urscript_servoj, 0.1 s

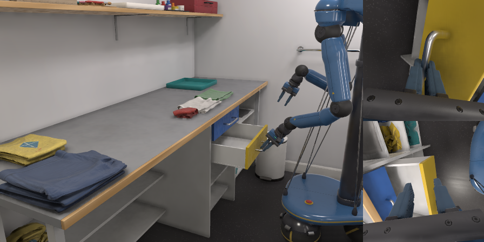R joints -39 -25 142 -16 -96 -56, 318 -104 796, 43 0 -90, -90 -1 -43, 39. L joints -30 -24 93 -33 -38 -38, 366 136 561, 64 2 -77, 77 0 64, 12. Torso joints 567. Base. Camera -27 1920 1273, 45 -85 -29, -89 -46 -2
servoj([-0.6743, -0.4414, 2.4817, -0.2776, -1.6745, -0.9845]) # right
rq_move(150) # right
servoj([-0.5295, -0.4256, 1.6180, -0.5827, -0.6610, -0.6682]) # left
rq_move(223) # left
set_torso([0.567])
set_base([0.000, 0.000, 0.0000])

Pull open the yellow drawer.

servoj([-0.6741, -0.4454, 2.4852, -0.2774, -1.6724, -0.9840]) # right
servoj([-0.5738, -0.4536, 1.6396, -0.5727, -0.6893, -0.6345]) # left
rq_move(234) # left
set_base([0.000, 0.000, -0.0002])
